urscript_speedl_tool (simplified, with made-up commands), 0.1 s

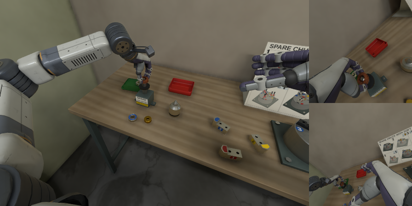R 193 135 236, -72 42 56, 61 -1 79, 96, tips 15 -12 123, 21 106 124, 4 106 125, -13 107 122, -28 104 102. L -48 335 531, 0 100 0, -48 0 -88, 31, tips 16 -23 124, 23 -70 125, 7 -69 125, -10 -41 57, -22 -41 52. Camera 1318, 0 68 74, 100 0 0

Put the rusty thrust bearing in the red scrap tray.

right: speedl(in_tool([0.000, 0.000, 0.000, 0.00, 0.00, 0.00]), a=5)
right: rq_move(0)
right: set_thumb([0.000, 0.000, 0.000])
right: set_index([0.000, 0.000, 0.000])
right: set_middle([0.000, 0.000, 0.000])
right: set_ring([0.000, 0.000, 0.000])
right: set_little([0.000, 0.000, 0.000])
left: speedl(in_tool([0.004, -0.013, -0.081, 0.01, 0.01, 0.04]), a=5)
left: rq_move(214)
left: set_thumb([0.000, 0.000, 0.000])
left: set_index([0.000, 0.000, 0.000])
left: set_middle([0.000, 0.000, 0.000])
left: set_ring([0.000, 0.000, 0.000])
left: set_little([0.000, 0.000, 0.000])
